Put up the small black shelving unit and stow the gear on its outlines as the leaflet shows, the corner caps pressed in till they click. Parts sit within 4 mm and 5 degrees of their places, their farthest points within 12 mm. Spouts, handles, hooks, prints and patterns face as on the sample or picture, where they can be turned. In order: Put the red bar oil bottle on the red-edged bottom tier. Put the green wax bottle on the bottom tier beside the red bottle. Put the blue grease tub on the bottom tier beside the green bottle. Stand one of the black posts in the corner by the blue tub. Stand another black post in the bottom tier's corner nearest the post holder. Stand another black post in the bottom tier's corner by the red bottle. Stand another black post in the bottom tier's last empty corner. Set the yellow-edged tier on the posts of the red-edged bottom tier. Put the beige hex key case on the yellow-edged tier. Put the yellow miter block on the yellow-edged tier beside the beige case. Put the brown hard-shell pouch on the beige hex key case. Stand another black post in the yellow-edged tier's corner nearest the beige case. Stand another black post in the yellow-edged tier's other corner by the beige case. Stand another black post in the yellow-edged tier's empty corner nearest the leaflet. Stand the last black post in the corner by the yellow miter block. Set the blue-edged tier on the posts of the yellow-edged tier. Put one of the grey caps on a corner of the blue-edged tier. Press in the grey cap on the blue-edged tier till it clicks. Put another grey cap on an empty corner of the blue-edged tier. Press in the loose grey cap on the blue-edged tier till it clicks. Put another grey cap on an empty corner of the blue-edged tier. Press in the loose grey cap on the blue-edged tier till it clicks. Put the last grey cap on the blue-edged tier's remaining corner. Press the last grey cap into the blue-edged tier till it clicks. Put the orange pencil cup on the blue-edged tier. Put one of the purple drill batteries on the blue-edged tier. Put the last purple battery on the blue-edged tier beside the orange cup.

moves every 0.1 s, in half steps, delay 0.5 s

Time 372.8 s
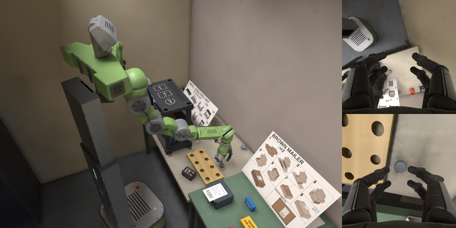C539 R576810510500600500578500563038t519473646i518527647m482527647r482473646e505724492 L391735670500600500495500600055t518536647i518465647m482465646r482536647e390698597

hold
R497500503
hold
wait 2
R497516503
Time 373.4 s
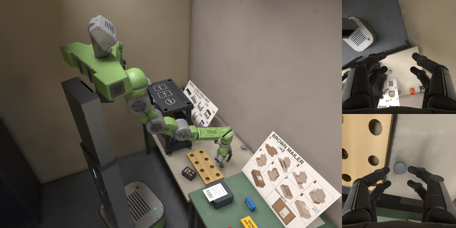C539 R576812510500600499578500563038t519473646i518527647m482527647r482473646e505724492 L391736670500600500495500600055t518536647i518465647m482465646r482536647e390698597

R495536507t500502500i500497500m500497500r500502500
R495546507t500504500i500495500m500495500r500505500
R498540504t500504500i500495500
R500524500t500504500i500495500m500495500r500505500
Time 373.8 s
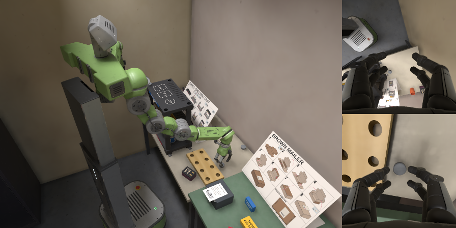C539 R576812511500600499578500563038t519473646i518527647m482527647r482473646e505724493 L391736670500600500495500600055t518536647i518465647m482465646r482536647e390698597

R499508498t500504500i500495500m500495500r500505500
Rt500504500i500495500m500495500r500505500
Rt500504500i500495500m500495500r500505500
Rt500504500i500495500m500495500r500505500
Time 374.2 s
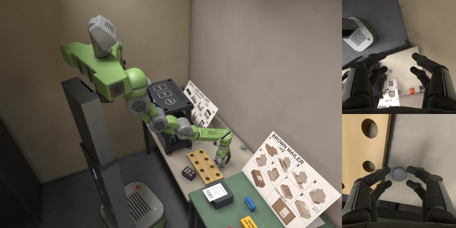C539 R575819512500600499578500563032t519476646i518524647m482524647r482476646e508723494 L391736670500600500495500600055t518536647i518465647m482465646r482536647e390698597

Rt499500500i500498499m500498499r500502499
Rt500503498i500493497m500494497r500506497
R499496498t500507497i500488495m500489495r500511495
R499484498t500509497i500487495m500488495r500513495
